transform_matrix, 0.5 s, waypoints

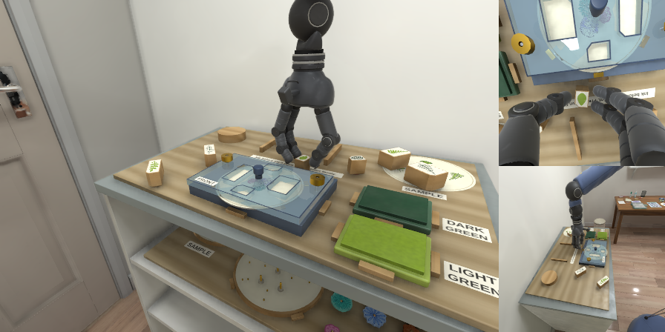R 791 -363 56, -1 0 -100, 15 99 0, 35, tips 0 -29 177, 15 29 178, -15 28 178. Camera 321 -587 276, 70 57 -43, 61 -79 -5
matrix: -0.989 0.146 -0.008 0.791 0.146 0.989 -0.001 -0.363 0.008 -0.003 -1.000 0.056; gripper: 0.035; thumb: 0.000 -0.029 0.177; index: 0.015 0.029 0.178; middle: -0.015 0.028 0.178

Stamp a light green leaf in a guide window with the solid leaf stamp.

matrix: -0.989 0.146 -0.005 0.791 0.146 0.989 0.000 -0.363 0.005 -0.001 -1.000 0.050; gripper: 0.028; thumb: 0.000 -0.024 0.177; index: 0.015 0.023 0.178; middle: -0.015 0.023 0.178
